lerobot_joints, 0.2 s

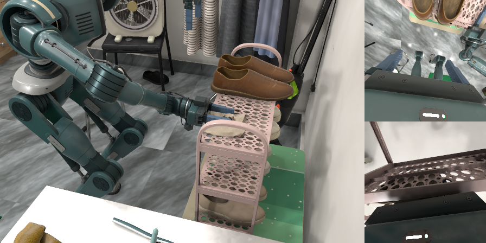R joints 79 23 -125 90 -21 -77 -55, 625 -120 784, 100 -1 -2, 1 100 -7, 53. L joints 108 34 -87 98 -73 101 -114, 441 127 986, 0 0 -100, 0 -100 0, 110. Torso joints 270. Camera 744 -1042 1452, -23 77 -60, 96 28 0
{"right_j1.pos": 79.2, "right_j2.pos": 23.2, "right_j3.pos": -124.8, "right_j4.pos": 89.7, "right_j5.pos": -21.0, "right_j6.pos": -77.2, "right_j7.pos": -55.0, "right_grip.pos": 49, "left_j1.pos": 108.2, "left_j2.pos": 34.2, "left_j3.pos": -86.6, "left_j4.pos": 97.9, "left_j5.pos": -72.9, "left_j6.pos": 101.2, "left_j7.pos": -114.2, "left_grip.pos": 100, "t1.pos": 270.0}

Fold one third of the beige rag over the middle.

{"right_j1.pos": 79.0, "right_j2.pos": 23.9, "right_j3.pos": -124.9, "right_j4.pos": 89.8, "right_j5.pos": -21.6, "right_j6.pos": -76.7, "right_j7.pos": -54.2, "right_grip.pos": 53, "left_j1.pos": 108.2, "left_j2.pos": 34.2, "left_j3.pos": -86.6, "left_j4.pos": 97.8, "left_j5.pos": -72.9, "left_j6.pos": 101.2, "left_j7.pos": -114.3, "left_grip.pos": 100, "t1.pos": 269.8}
